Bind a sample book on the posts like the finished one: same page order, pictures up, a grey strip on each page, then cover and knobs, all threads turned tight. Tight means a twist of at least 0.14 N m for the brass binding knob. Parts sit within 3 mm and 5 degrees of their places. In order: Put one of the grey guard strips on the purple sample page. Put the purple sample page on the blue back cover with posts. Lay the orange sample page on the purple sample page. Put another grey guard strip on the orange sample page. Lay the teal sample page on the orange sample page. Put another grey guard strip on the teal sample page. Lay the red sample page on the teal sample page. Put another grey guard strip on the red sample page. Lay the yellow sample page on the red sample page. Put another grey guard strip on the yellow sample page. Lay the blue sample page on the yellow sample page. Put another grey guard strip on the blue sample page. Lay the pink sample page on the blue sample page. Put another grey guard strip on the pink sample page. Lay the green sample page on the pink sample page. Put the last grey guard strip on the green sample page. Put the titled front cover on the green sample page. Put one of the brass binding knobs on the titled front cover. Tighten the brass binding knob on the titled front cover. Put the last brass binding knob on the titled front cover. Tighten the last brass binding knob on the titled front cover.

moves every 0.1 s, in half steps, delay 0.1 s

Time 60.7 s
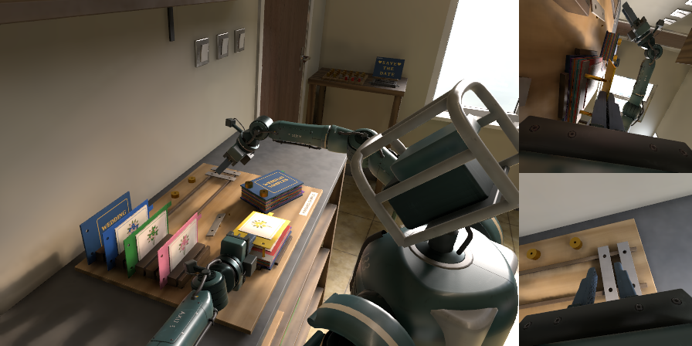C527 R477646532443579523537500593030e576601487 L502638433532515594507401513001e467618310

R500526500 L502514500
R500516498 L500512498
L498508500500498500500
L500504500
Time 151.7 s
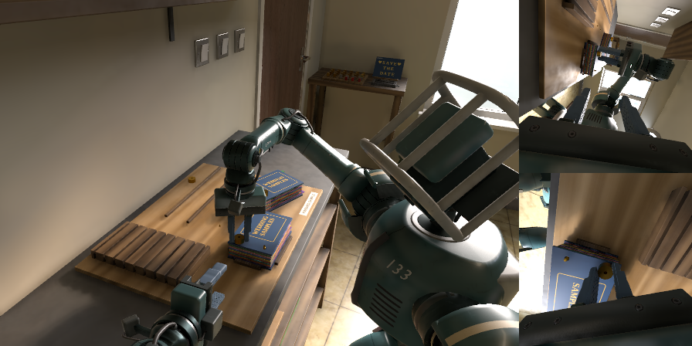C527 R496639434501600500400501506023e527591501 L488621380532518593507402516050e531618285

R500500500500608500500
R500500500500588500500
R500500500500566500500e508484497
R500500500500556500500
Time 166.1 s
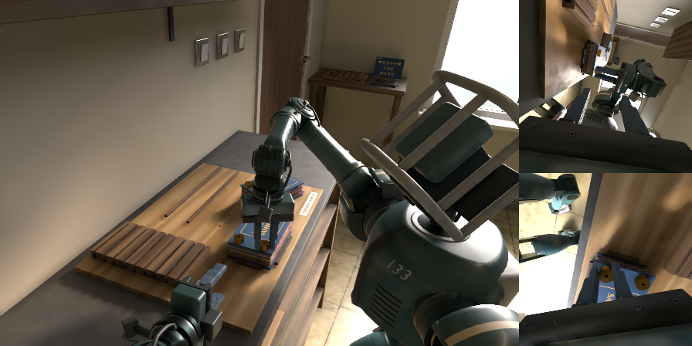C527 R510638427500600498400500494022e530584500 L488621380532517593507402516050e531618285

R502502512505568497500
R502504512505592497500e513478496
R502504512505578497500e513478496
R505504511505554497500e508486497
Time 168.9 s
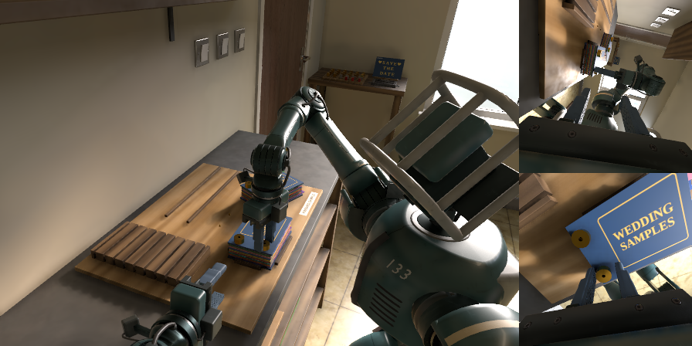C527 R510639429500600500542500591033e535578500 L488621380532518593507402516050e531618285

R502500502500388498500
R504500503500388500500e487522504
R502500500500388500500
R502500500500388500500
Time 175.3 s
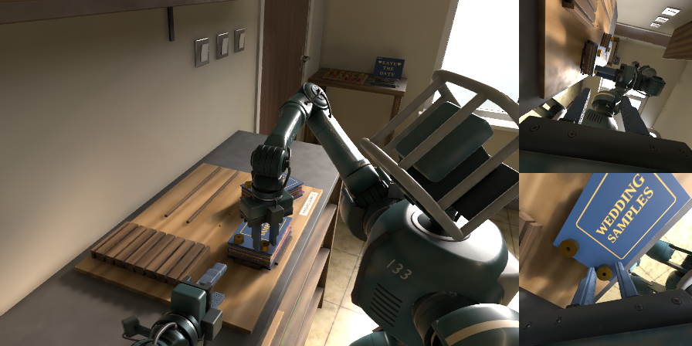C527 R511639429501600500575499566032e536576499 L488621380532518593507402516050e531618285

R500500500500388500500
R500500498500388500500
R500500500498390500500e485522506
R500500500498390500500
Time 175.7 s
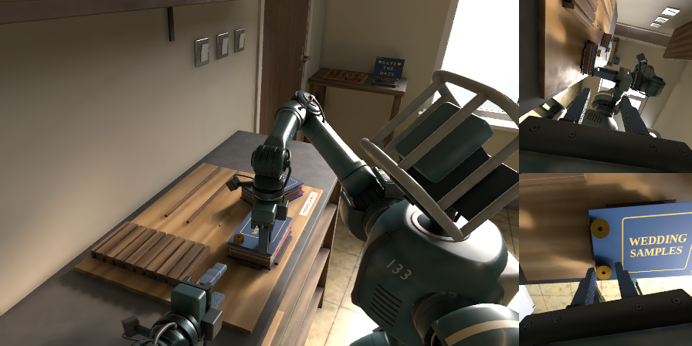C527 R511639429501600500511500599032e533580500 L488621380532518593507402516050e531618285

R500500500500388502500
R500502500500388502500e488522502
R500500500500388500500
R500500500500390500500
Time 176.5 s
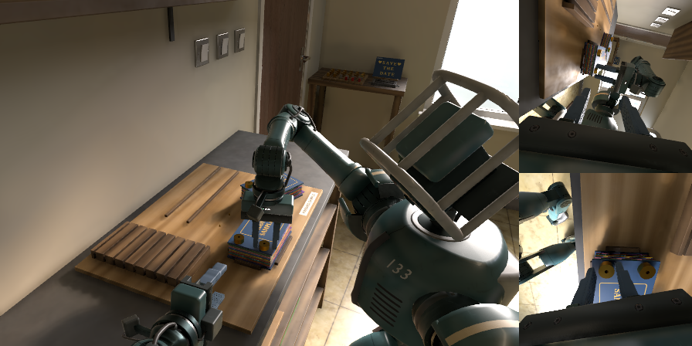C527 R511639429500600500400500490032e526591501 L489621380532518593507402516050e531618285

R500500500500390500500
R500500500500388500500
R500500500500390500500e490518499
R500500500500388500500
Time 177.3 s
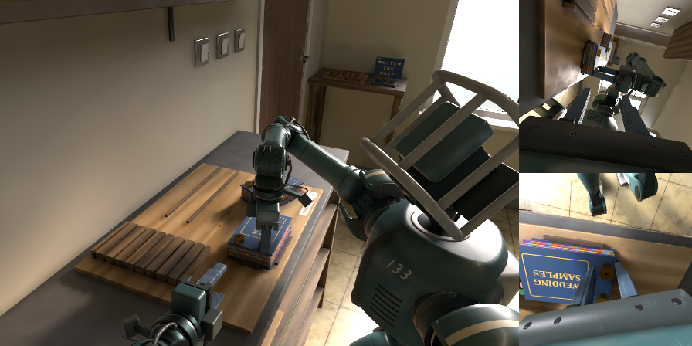C527 R511639429500600500520500402032e522600501 L489621380532518593507402516050e531618285

R500500498500388500500
R500498500500404500485
R500500500500482500500
R500502500500566500500e508484503
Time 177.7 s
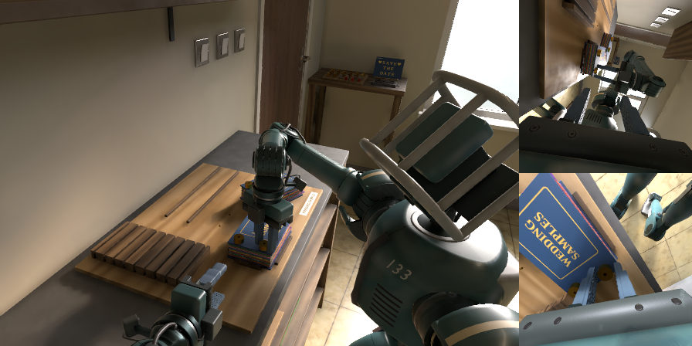C527 R511639429500600500568500427024e520602500 L488621380532518593507402516050e531618285

R500502500500604500500
R500502500500610498500
R500502502500612498493e510480501
R500502502500612500504
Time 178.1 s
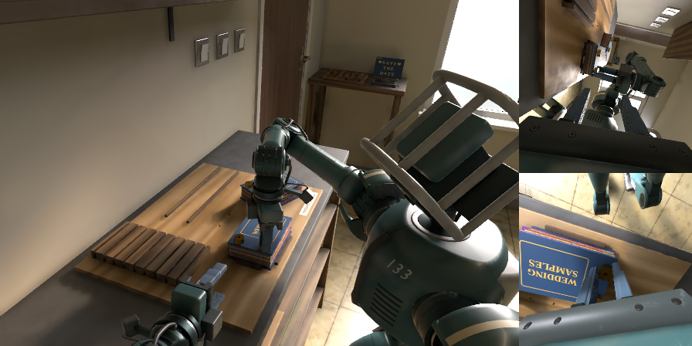C527 R511639428501600500494500400023e523598501 L489621380532517593507402516050e531618285

R500502502502612500500
R499502504502612498500e512478502
R499502504502612498500
R499502506502612500500
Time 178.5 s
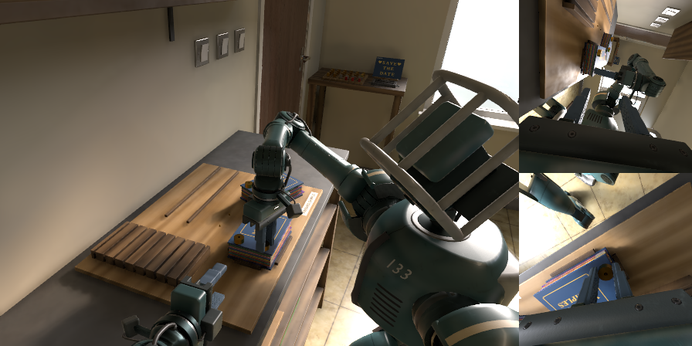C527 R511639428501600500429500430023e524595501 L489621380532517593507402516050e531618285

R501502504500610500500e514480502
R501502504502606498500
R503502505502582498500
R503502505502554498504
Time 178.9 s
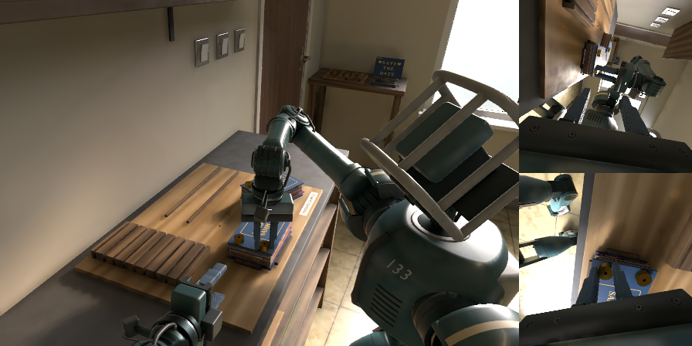C527 R510639428500600500400500507023e527590501 L488621380532517593507402516050e531618285

R503502505500540498500
R503502505500536498500
R503502505502536498500
R503502505502542498500e508486499
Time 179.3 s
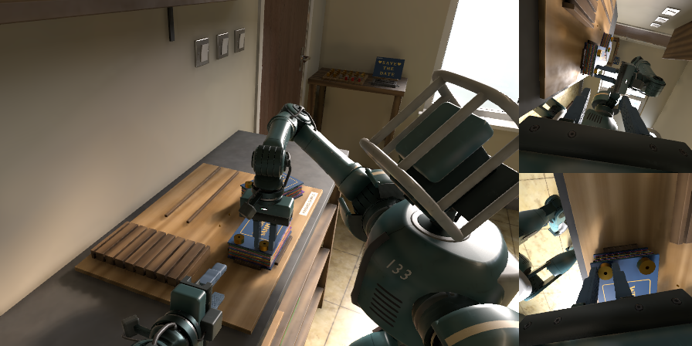C527 R510639428500600499405500532022e527589501 L488621380532517593507402516050e531618285

R503502505502568498500
R503502505502594498500
R503502505500608498500e514478498
R503502505500606498500
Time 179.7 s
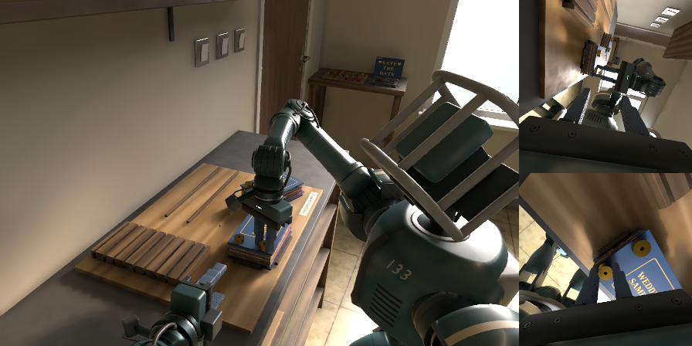C527 R510639428500600499446500584022e530584501 L488621380532517593507402516050e531618285

R503502505500580498500
R503502505500552498500
R503502505500540498500
R503502505500536498500
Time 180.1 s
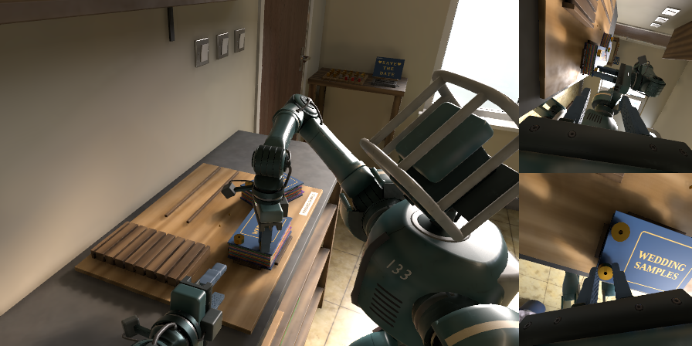C527 R510639428499600500491500600022e532582500 L488621380532517593507402516050e531618285

R503502505500536498500e507488497
R503502505500542498500
R503502505500568498500
R503502505500594498500
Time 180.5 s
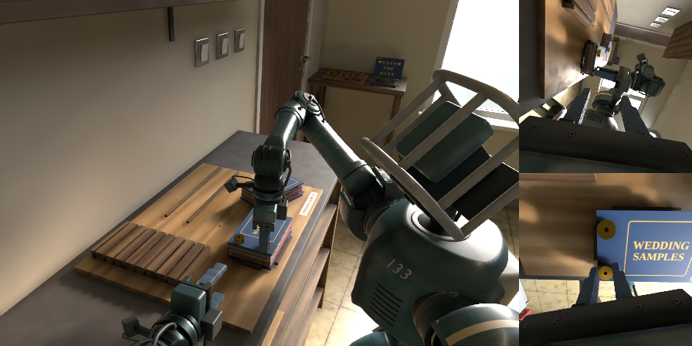C527 R510639428500600499528501596022e533579500 L488621380532517593507402516050e531618285

R503502505500608498500e520472491
R503502505500612498500
R503502505502612498500
R503502505502604498500
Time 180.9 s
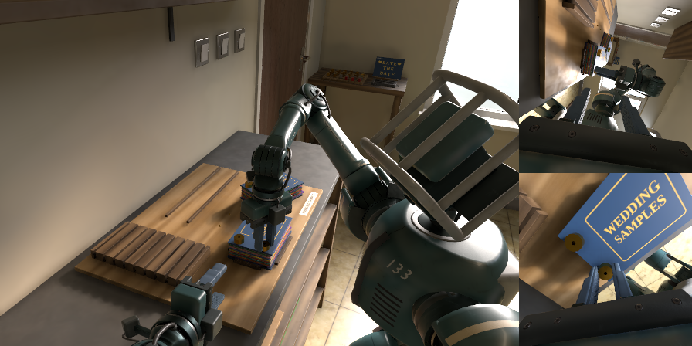C527 R510639428500600500590500544022e537573498 L488621380532517593507402516050e531618285

R501502504500564498500
R501502504500522498500
hold
hold
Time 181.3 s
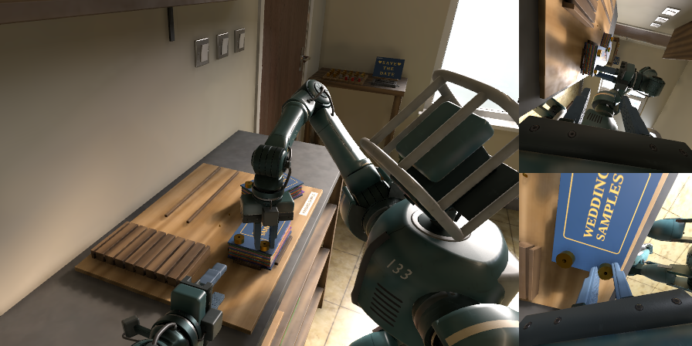C527 R511639428500600499599500517022e538572497 L489621380532517593507402516050e531618285

R500500500500500500500
hold
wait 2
R502500502502452498510
R501502504502406498500
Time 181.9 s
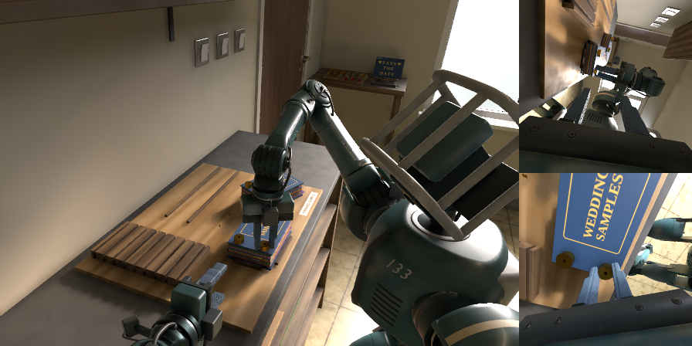C527 R511639428500600500595500530025e537573497 L489621380532518593507402516050e531618285

R501502504500390500500
R502500500500388500500e484526510
R500500498500388500500
R498500498500388500500
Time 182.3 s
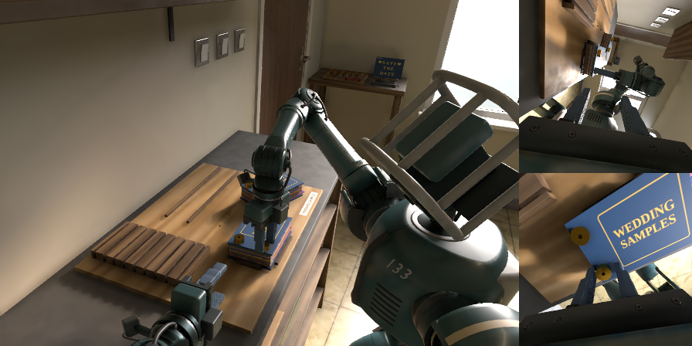C527 R511639429500600500542500591032e533579499 L489621380532518593507402516050e531618285

R500500500500388500500e485522506
R500500500500390500500
R500500500500390500500
R500500500498388500500e489522505
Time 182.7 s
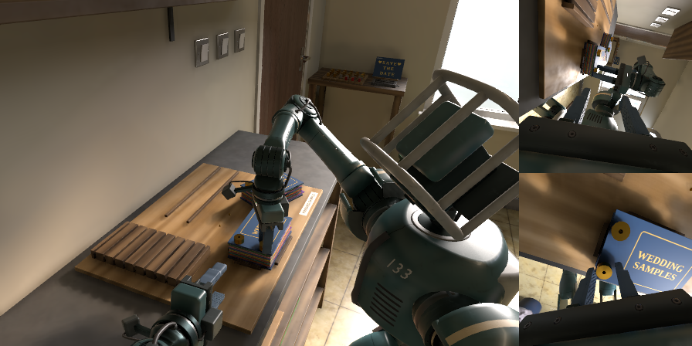C527 R511639429500600500461500592032e530584501 L489621380532518593507402516050e531618285

R500500500500388500500
R502500500500388500500
R500500500500388500500e488520500
R500500500500390500500
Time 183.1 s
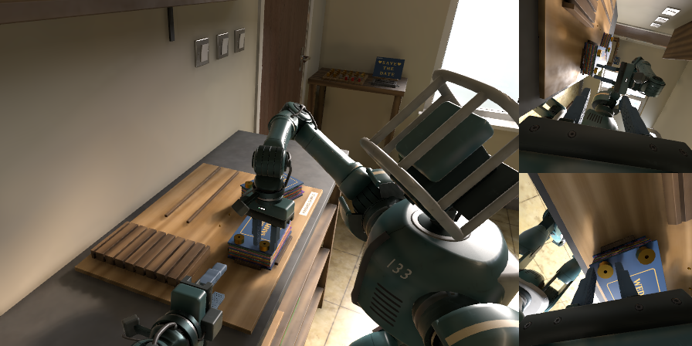C527 R511639429500600500405500532032e527589501 L488621380532518593507402516050e531618285

R500500498500388500500
R500502498500390500500e490518501
R500500500500390500500
R500500500500388500500
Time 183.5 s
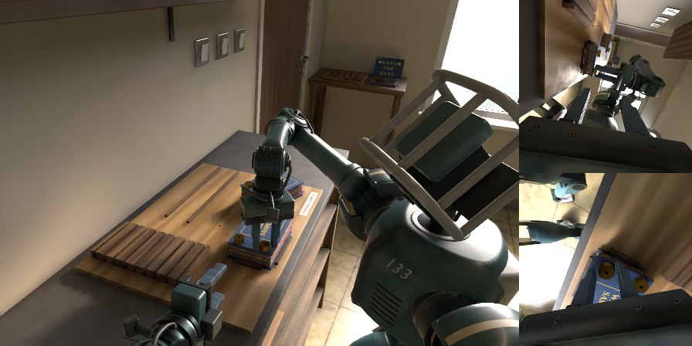C527 R511639429500600500408500461032e525592501 L488621380532518593507402516050e531618285

R500500500500388500500e490518499
R500500500500388500500
R500500500500388500500
R500500500500390500500e492518499
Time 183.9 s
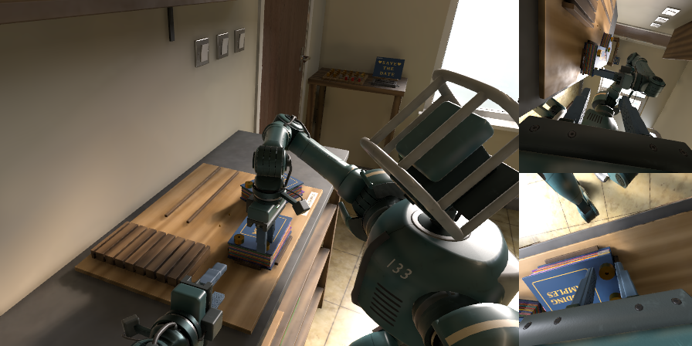C527 R511639429500600500468500405032e523597501 L489621380532518593507402516050e531618285

R500500500500390500500
R500500498500388500500e490516497
R500500500500388500500
R500500500500404500485
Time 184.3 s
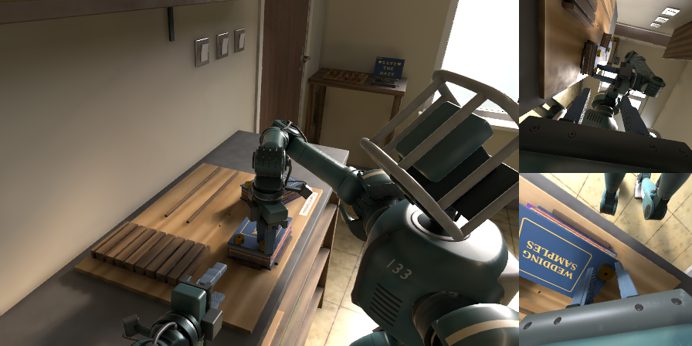C527 R511639429500600500558500418032e521602500 L488621380532518593507402516050e531618285

R500502500500482500500
R500500500500566500500e508484503
R500500500500604500500
R500500500500612498500
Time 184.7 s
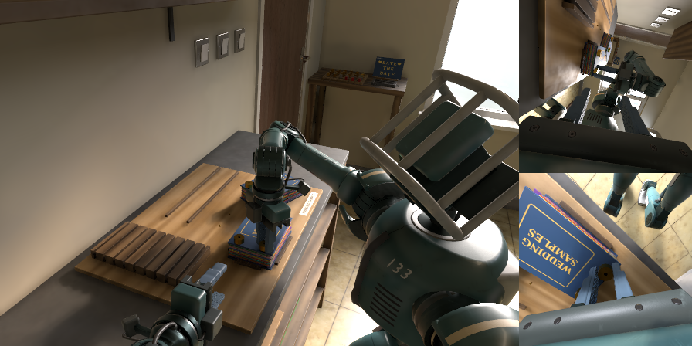C527 R511639429500600500545500411024e521602500 L489621380532518593507402516050e531618285

R500500500500612498493e510480501
R500500502500612500500
R500500502500610500500
R500500502502612500500e510478501
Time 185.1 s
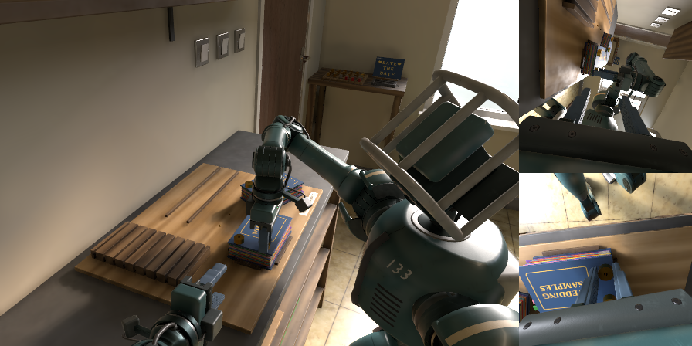C527 R511639428501600500464500407024e523598501 L489621380532517593507402516050e531618285

R499500504502612500500
R499500504502610498500e514476504
R501500504500612498500
R501500504502612498500
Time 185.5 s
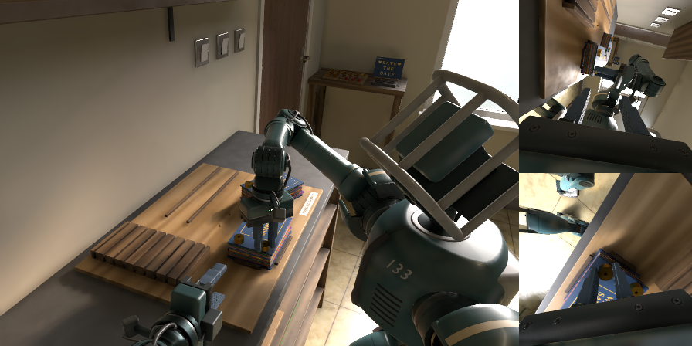C527 R510639428500600499403500475024e526592501 L488621380532517593507402516050e531618285

R501502506502612498500e512478500
R503502507502612498500
R503502507502612498500
R503502507502612498500e512478498
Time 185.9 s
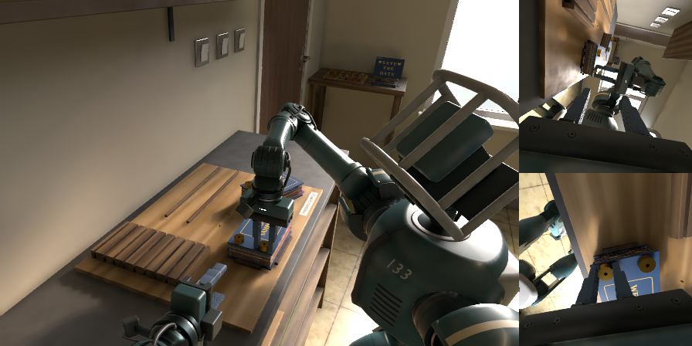C527 R510639428500600499417500555024e528588501 L488621380532517593507402516050e531618285

R505502505502610498500
R505502505503610496500
R505502505501612496500e517476496
R505502505500612498500
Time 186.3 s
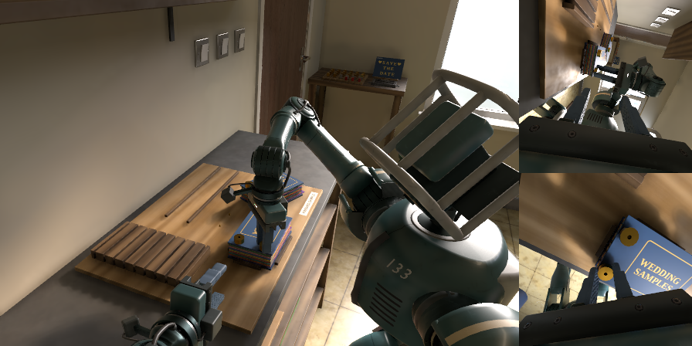C527 R510639428500600500474500597024e530584500 L488621380532517593507402516050e531618285

R505502505502612498500
R506502503500612498500e517474492
R506502503500610498500
R504502503500610498500
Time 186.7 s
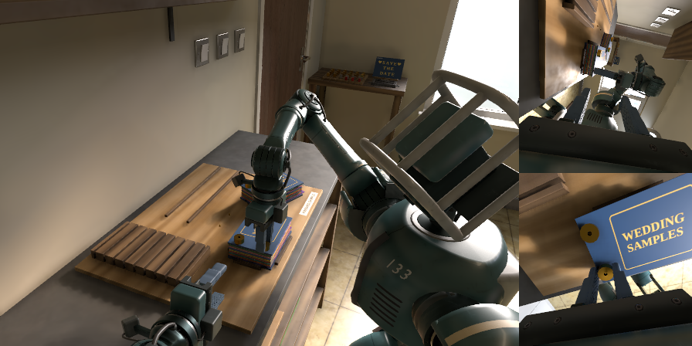C527 R510639428500600500564501577024e535577499 L488621380532517593507402516050e531618285

R504502503500610498500
R504502503500604498500e518470486
R502502502500566498500
hold
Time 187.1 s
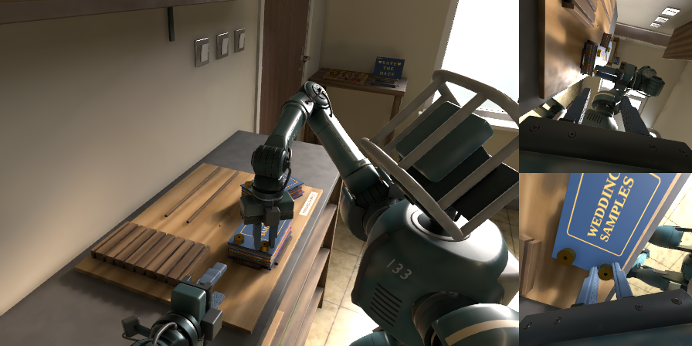C527 R511639429500600500598500521024e538573498 L489621380532517593507402516050e531618285

hold
hold
R502500500502454498510
R502500500502406498508
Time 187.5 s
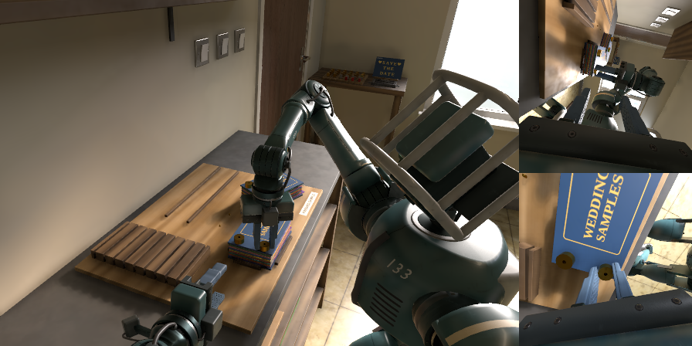C527 R511639429500600500596500530026e537573497 L489621380532518593507402516050e531618285

R502500500500388500500
R500500500498388500500e484526510
R500502500500388500500
R500500500500388500500
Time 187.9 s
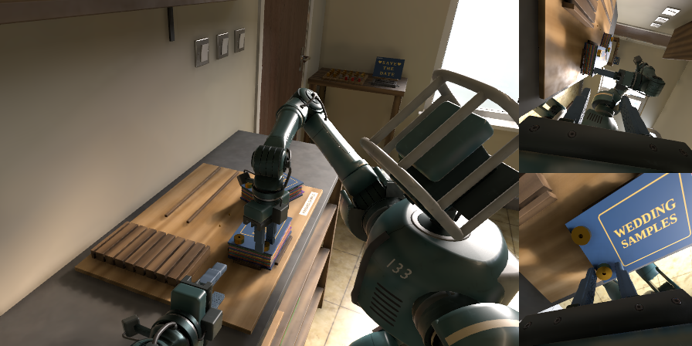C527 R511639429501600500551500586032e534578499 L489621380532518593507402516050e531618285

R500500500500390500500
R500500500500390500500e487520504
R500500498500390500500
R500500498500388500500
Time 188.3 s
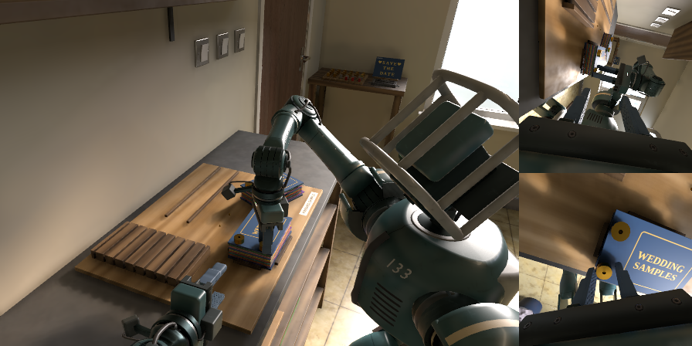C527 R511639429500600500470500596032e531583500 L488621380532518593507402516050e531618285

R500502500500388500500e488522502
R500500500498390500500
R500500500500390500500
R500500500500388500500e490518501
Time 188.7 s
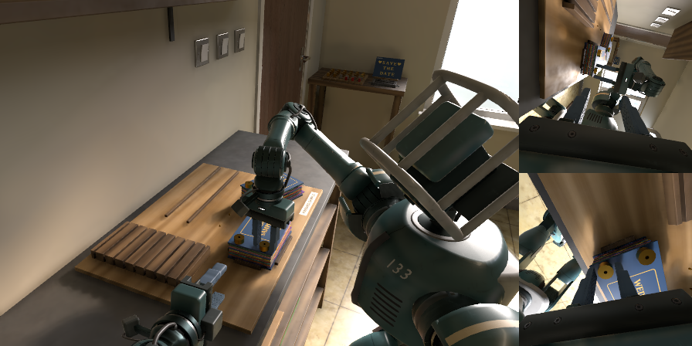C527 R511639429501600500409501542032e528588501 L489621380532518593507402516050e531618285

R500500500500388500500
R500500500500388500500
R500500500500390500500e490518501
R500500500500390500500
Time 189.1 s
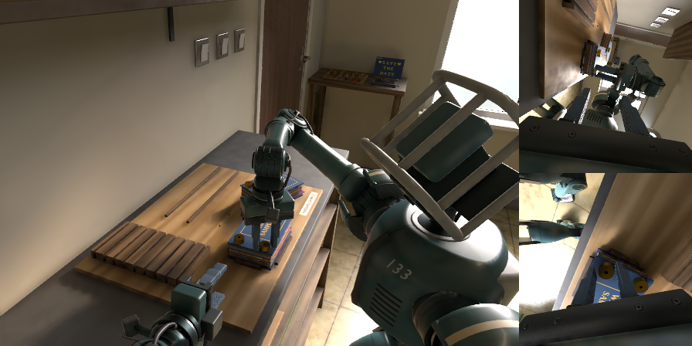C527 R511639429500600500413500451032e525594501 L488621380532518593507402516050e531618285

R500500500500388500500
R500502498500388500500e490518499
R500500498500388500500
R500500500500388500500
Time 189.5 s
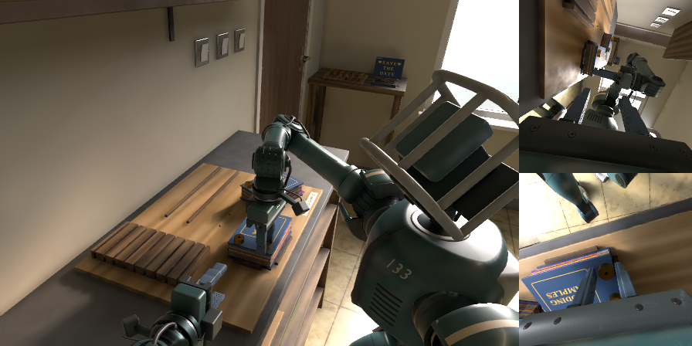C527 R511639429500600500468500405032e523597501 L488621380532518593507402516050e531618285

R500500500500388500500e492516499
R500500500500390500500
R500500500500388500500
R500502500500404500486e492516497
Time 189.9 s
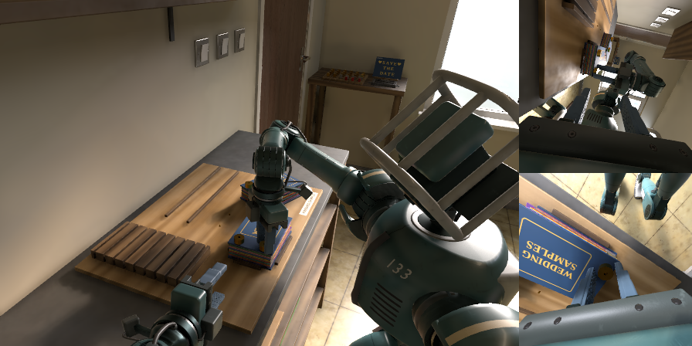C527 R511639429500600500558500419032e520602500 L489621380532518593507402516050e531618285

R500500500500482500500
R500498500500564500500
R502500500500604500500e510480503
R500500500500612500500
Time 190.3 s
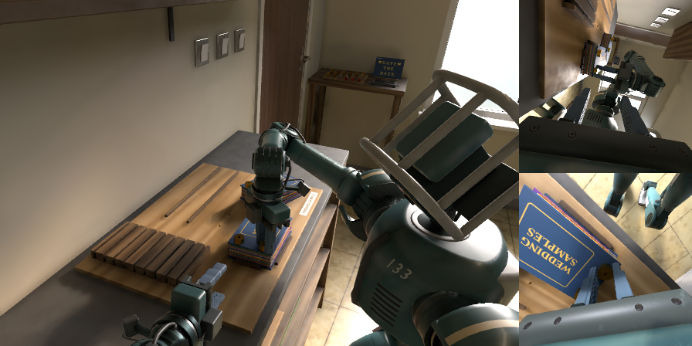C527 R511639429500600500545500411024e520602500 L488621380532518593507402516050e531618285

R500500500500612498492
R500500500500612498500e512478504
R500500502500612500500
R500500502500612500500
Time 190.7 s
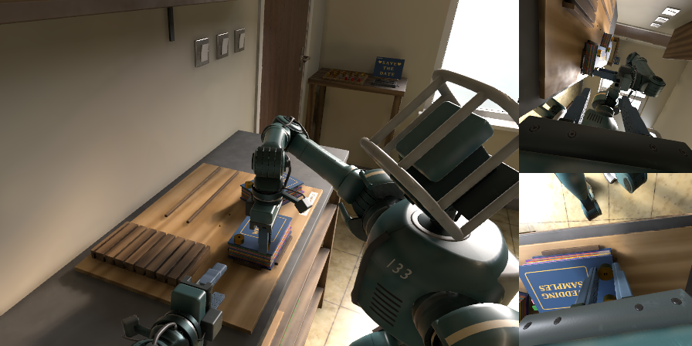C527 R511639428500600500454500411024e523596501 L489621380532517593507402516050e531618285

R500500502500612500500e510480499
R502500502500612500500
R502500502500612498500
R502500502502610498500e512476500
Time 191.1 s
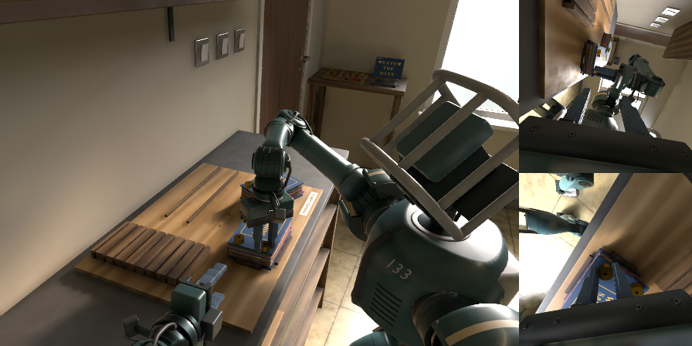C527 R511639428500600499406500465024e525593501 L488621380532517593507402516050e531618285

R501500504502610498500
R501500504502608498500
R501500504502590498500
R503500505502568498500e508484499
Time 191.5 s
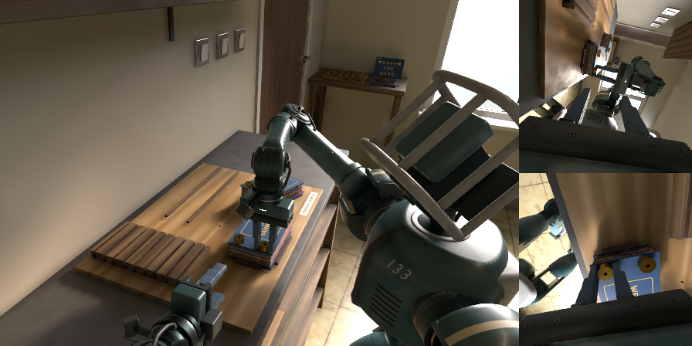C527 R510639428500600500413500549024e527589501 L488621380532517593507402516050e531618285

R503500505500558498500
R504500503500554498500
R504500503502554498500
R504500503502554498500
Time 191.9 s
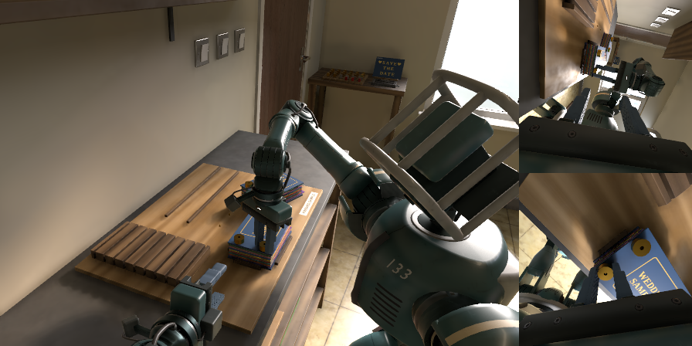C527 R510639428500600500441500581024e529586501 L488621380532517593507402516050e531618285

R504500503500556498500e510486499
R504500503500556498500
R504500503502554498500
R504500503500554498500
